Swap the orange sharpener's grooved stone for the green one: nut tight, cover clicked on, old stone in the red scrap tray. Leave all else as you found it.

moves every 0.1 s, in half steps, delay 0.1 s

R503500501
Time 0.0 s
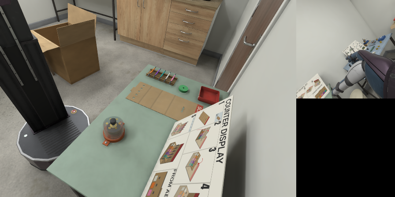C544 R338574287599509506507488401081t513490603i518589604m503590605r489590602l476588586e262555363

Rm500499500
Ri498500500m500484499r500491501l500498501
Ri496500500m500463488r500464495l502480506
Ri496500500m501452468r502446473l505455497
Ri497500500m502463463r502455456l506448474
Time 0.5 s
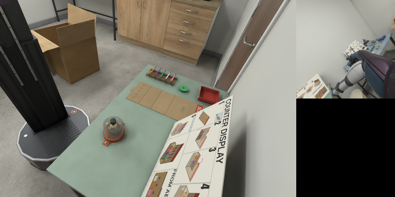C544 R338574287599509506507488401074t513490603i515589604m503564600r489568602l477577590e262555363

Rm502483472l504465460
hold
Rm500498494l500499486
Rm500499496r500500498l501500498
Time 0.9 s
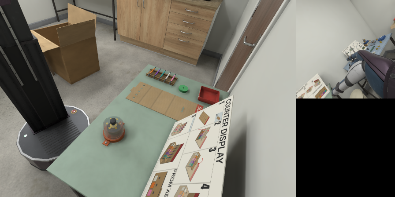C544 R338574287599509506507488401061t513490603i513589604m505537566r491533560l482532553e262555363

Rr500500498l500500498 B501502500
B505509502
Rr500500498 B511518504
R508498503 B516527506
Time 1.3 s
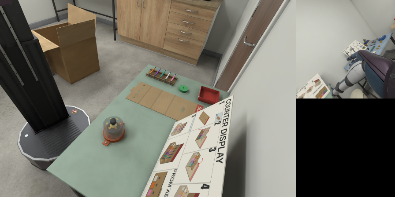C544 R340574287599508506507488401061t513489603i513589604m505536563r491533558l482532551e264555363

B521534507
Rr500500499 B526542508
B530549510
B532554511
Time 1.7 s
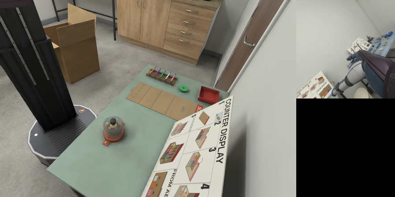C544 R357574291599509508509488401061t513489603i513589604m505536563r491533557l482532550e281555365

Rr500501499 B534558512
B535560512
B536561513
B536561513
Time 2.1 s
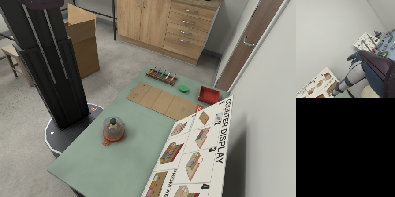C544 R393574299599509511512488402061t513489603i513589604m505536563r491534555l482532550e309555370

B536559512
B534556511
B531551510
B527545510
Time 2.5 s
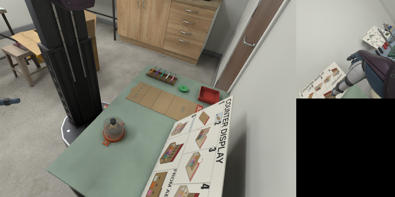C544 R425574308598509515516488402061t513489603i513589604m505536563r491534555l482532550e339555376

B523539508
B518531506
B513523505
B508514503
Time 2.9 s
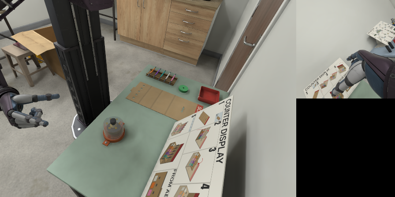C544 R445574314598509517518488402061t513489603i513589604m505536563r491534555l482532550e359555380

hold
hold
hold
hold
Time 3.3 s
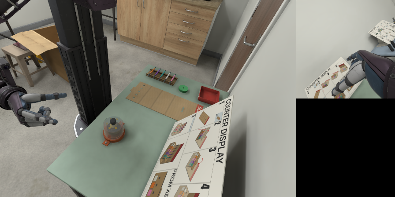C544 R447574315598509517518488402061t513489603i513589604m505536563r491534555l482532550e364555381

hold
hold
hold
hold
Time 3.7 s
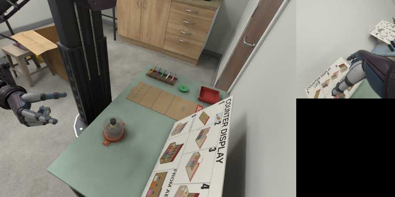C544 R447574315598509517518488402061t513489603i513589604m505536563r491534555l482532550e364555382

R503500501
R515508508502498508500
R535528520505494522500
R554554535508490541500e500466462
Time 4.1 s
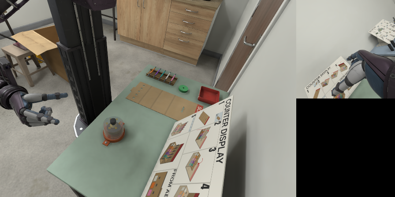C544 R449575316598512518519489402061t513489603i513589604m505536563r491534555l482532550e364555381

R561576552508488554500e503452449
R552586565502488564500e506436438
R533584573494490566500
R513572572487494561500e516424435
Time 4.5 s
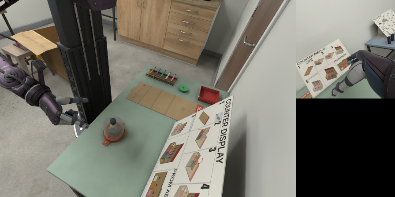C544 R458589325588540526528501404061t513489603i513589604m505536563r491534555l482532550e364547372

R497552563484496547500e521432444
R488532547484496533500e520444456
R489516531489496522500e516460469
R495508516495498512500e510480484
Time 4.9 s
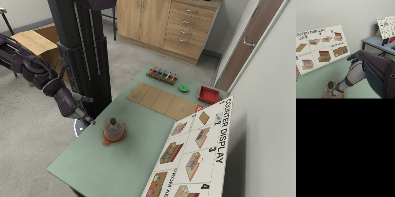C544 R457602337568570522531501405061t513489603i513589604m505536563r491534555l482532550e367534362

Re503492494
hold
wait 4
R504498503
hold
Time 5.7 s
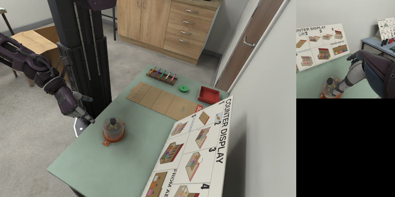C544 R457603339565573522531501405061t513489603i513589604m505536563r491534555l482532550e368531359

hold
R503500501
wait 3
R503498501e502496495
Re503496492
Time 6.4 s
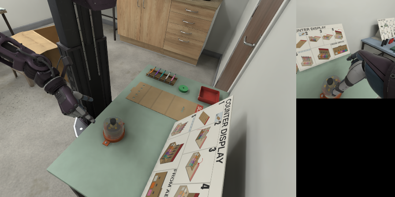C544 R457602339565573522531501405061t513489603i513589604m505536563r491534555l482532550e369531359

Re502496490
Re499500494
R501500502e496506500
Re493510504
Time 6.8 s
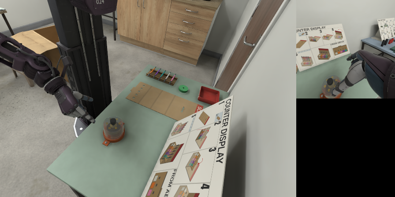C544 R457602339565573522531501405061t513489603i513589604m505536563r491534555l482532550e369530358

R501500502
hold
hold
hold
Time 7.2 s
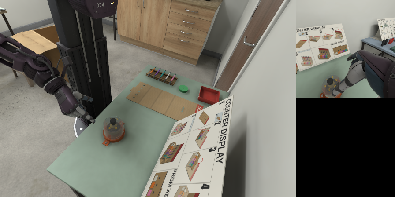C544 R457602339565573522531501405061t513489603i513589604m505536563r491534555l482532550e368532358

hold
R512514505t500511501i500489501e511514494
R518528509498502501500t500512501e516528492
R528540510t500513501i500486501e512560505
R535552516498502501500t500512500i500488500
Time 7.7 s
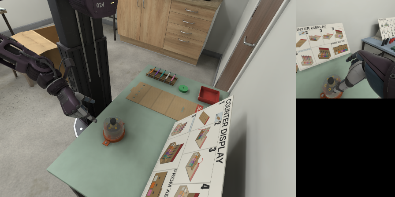C544 R459605339565573521531500405048t513497605i513580605m505536563r491534555l482532550e370534357

R543560523500502500500t500503500i500496500m500500499
R545560522t500514499i500486499m500500498r500500499l501501498
R541556519498502501500t500506500i500495500m500501500r500499500l501500500
R535550516t500509500i500495500r500500501
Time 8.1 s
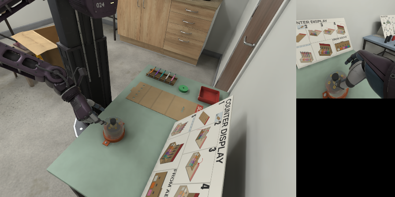C544 R466616342565573520529500404034t513507605i513570605m505536562r491534555l482533550e372552362

R527540513t500502500i500498500m500500501r500500501l500500501
R522532509t500503500
R514520506t501509498i501489498m500500499r500500499l500500499
Rt500501500i499500500m500500499
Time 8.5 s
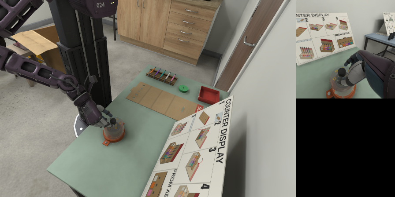C544 R472624345565573519529499404023t513515604i513563605m505537563r492534556l482533550e377563365

Rl501500500
Rt499499501i499501501m500500501l500500501
Rt500503500i500496500r500500501
Rt500505500
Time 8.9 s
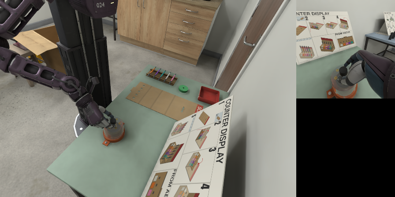C544 R472625345565573519529499404020t513517604i512562605m505537562r492534555l482533550e377564366

Rt500505500i500495500
Rt500504500i500496500
Rt500504500i500496500l500500499
Rt500499500i500496500
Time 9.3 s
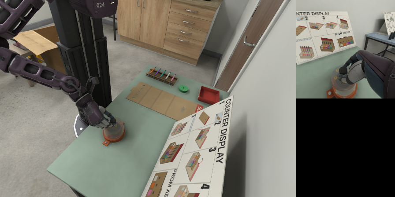C544 R472625345565573519529499404012t513522605i513556605m505537563r492534556l482533551e377564366

Rt500510497i501490497m500500499r500500499
Rt502525490i504476490m500500497r500500497l501500498
Rt504537481i507466480
R503500501t505537481i507466480m500500497l501501498
R503498501500500500500i504465479m500500497r500500498l501500498
Rr500500498
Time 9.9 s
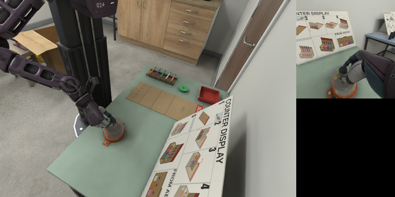C544 R472626345565573519529499404008t513524604i514553605m505537560r492534553l482533548e378564366

R502498499m500500497r500500498l500500498
R502492499r500500498l500500498
R502488499
R502484499t506537480m500500498r500500498l500500498
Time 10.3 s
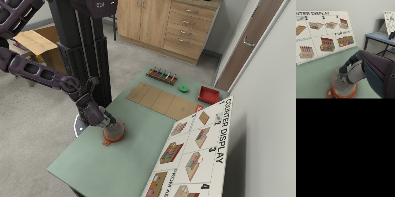C544 R472625345565573519529500404008t512524604i514553605m505537556r492533551l482533546e378564366

R501484502
R502478504
R501466502i507465479m500501498r500501498l500501499
R501452502
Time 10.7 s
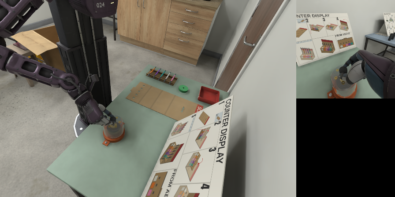C544 R472622345565573519529499404008t513525604i514554605m505537555r492533549l482533544e377562364

R501448502
R501456502e497460477
R501470502
hold
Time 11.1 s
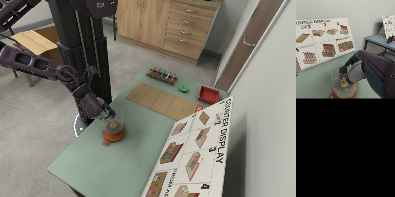C544 R472613345565573519528499404009t513525604i513554605m506538553r492534548l482534543e376555361

Rr500501499l500501499
hold
hold
R493498483500506500500t505534483i507468482r499501500
R483498464500514500500t504528488i505473487
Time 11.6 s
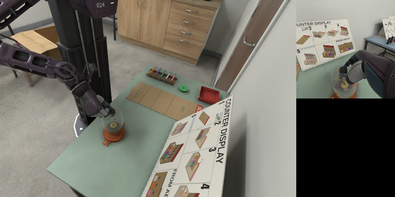C544 R472611345565573519528499404009t513525604i513554605m506538553r492535547l482535542e376553360

R468498438500524500500t503524490i504477490
R459502425500530500500t503522492i504479492
R452516412500534500500t502519493i502481493
R455536413500534500500t503518494i499482493
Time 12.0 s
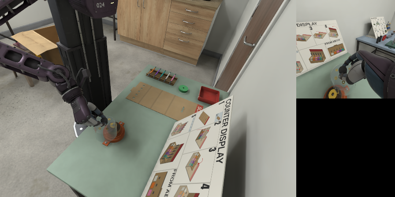C544 R466612332568573508513500401009t512525604i519554605m506538553r491536547l482535542e374550360

R462558427498528501500t505516495i497483493e507542519
R473570449498520501500t505515495i501484494
R486564473498512501500i502485495
R494550489t502515495i502486495
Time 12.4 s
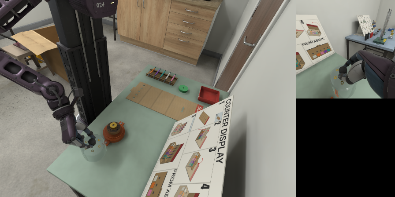C544 R458623318568573497496499400010t515524604i513554605m506538553r491536547l482535542e375557363

R502534499
R501524502t500514496
R501512502
R501504502t500511497i502489497
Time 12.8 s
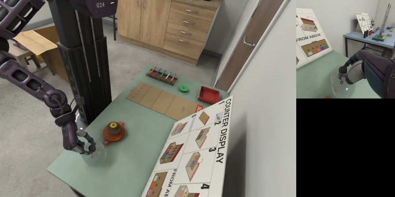C544 R458629317568573495494499400010t515523604i513554605m506538553r491536547l482535542e377564366

Rt500504499i500497499
Rt501500499i500502500
Rt501498500i500504500
Rt501496500i500506500
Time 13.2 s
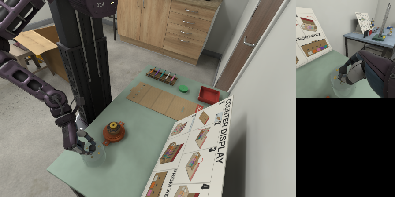C544 R458630318568573495494499400012t515522604i513555605m506538553r491536547l482535542e377565367

Rt499494500i499507500m500499504r500500503l501498502
Rt498495500m500500505r500499503l500498504
Rm500500505r500498506l500499503
Rm500500505r500499503l500500505
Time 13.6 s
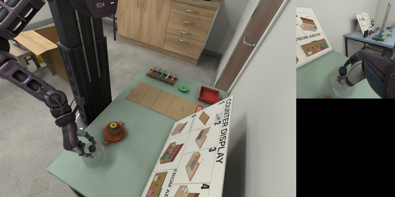C544 R458630318568573495494499400021t514516604i512562605m506537557r491535550l482533545e377565367

Rt499500500m500499504r500500503
Rm500499504r500500502
hold
Rr500500502l501500501
hold
R499490503501500502500t499495500i500505500r500500501
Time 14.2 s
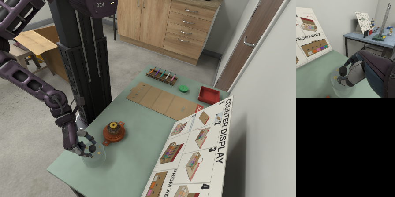C544 R458630317568573495494499400021t513516604i512563605m506536562r491534554l482533549e377564367

R493470504501498502500
R500460513501492511500
R516462530500480522500t500498500
R529474543500472534500
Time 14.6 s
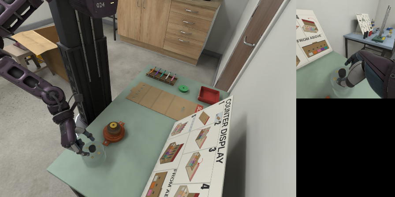C544 R457625318566575497496499400028t512512604i512567605m506536562r491534555l482533550e375559364

R535482550496468540500
R534488552494466541500
R534494552493466539500
R534498552493466538500
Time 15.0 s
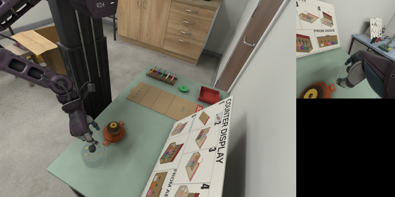C544 R463622328545589506516499401028t512511604i512568605m506536562r491534555l482533550e379552356

R537500553490466537500
R537502553485466537500
R537508553484466538500
R532510549485470532500e548534497
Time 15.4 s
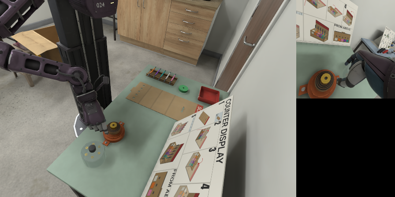C544 R468622338520598507538499408028t512511604i512568605m506536562r491534555l482533550e386557354

R527510538488476524500
R517508525490484516500
R509504513
R503500505
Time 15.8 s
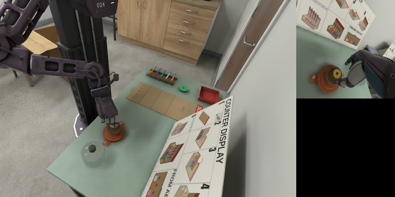C544 R473624345501600500554499416028t512511604i512568605m506536562r491534555l482533550e394563354

hold
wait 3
R499500503
hold
hold
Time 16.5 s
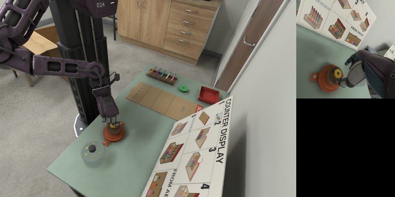C544 R473624345500600499554499416028t512511604i512568605m506536562r491534555l482533550e395563355

hold
hold
Re506482486
Re515468472
Re519460467
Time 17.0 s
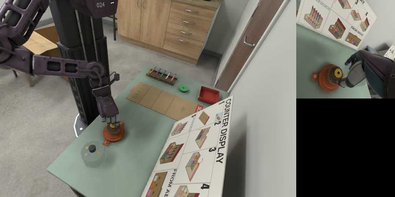C544 R473624346500600500554499416028t512511604i512568605m506536562r491534555l482533550e395563354

Re520460469
Re522460473
Re523462475
Re524464476
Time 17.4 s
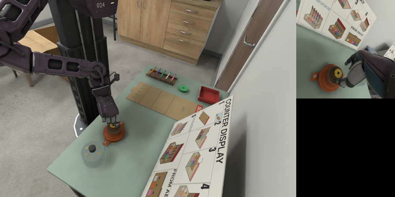C544 R473624346500600499554499416028t512511604i512568605m506536562r491534555l482533550e399555348

Re525466478
Re526466480
Re528464481
Re531464482
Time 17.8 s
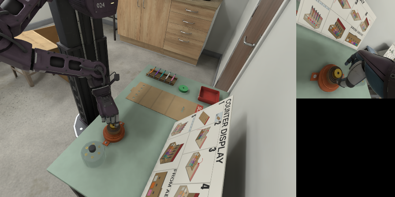C544 R473624345500600499554499416028t512511604i512568605m506536562r491534555l482533550e404548343

Re528468485
hold
hold
hold
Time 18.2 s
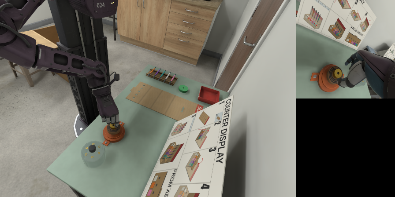C544 R473624345501600499554499416028t512511604i512568605m506536562r491534555l482533550e409543341

hold
R501516502
R501534502t500501500i500499500
R501542502t501508500i501493500m500500499
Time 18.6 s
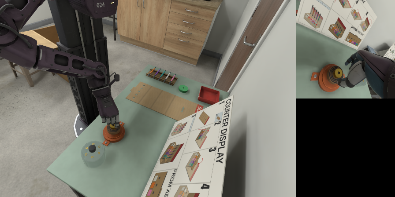C544 R473626346500600499554499416028t512511604i512568605m506536562r491534555l482533550e410543341

R501536502t500503500i500496500m499500500
R502522504t501510499i501490499m500500499r500500499
Rt500499500i500501500m500500501r500499500
hold
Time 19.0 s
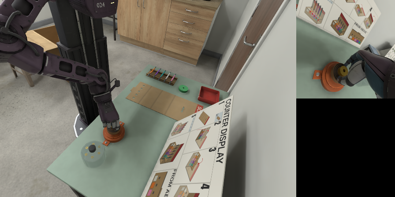C544 R473632346500600500554500416018t513518604i513560605m505536562r491534555l482533550e412547342

Rt499502501i499498501m500500501r500500501
Ri500496500
Ri500496500
Rt500505500i500495500
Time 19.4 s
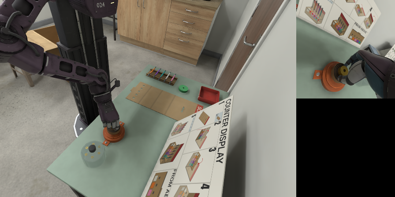C544 R473632346500600500554499416016t512519605i513559605m505536563r491534556l482533550e412547342

Rt500505500
Rt500505500i500496500
Rt501505499i501495499m500500499
Rt501515495i502485495m500500498r500500498l500500499
Rt503524491i504476491m500500497l500500498
Rt503526490i504475490m500500497r500500497
R501498502500498500500t503527490i504475490m500500497l501500498e503492496
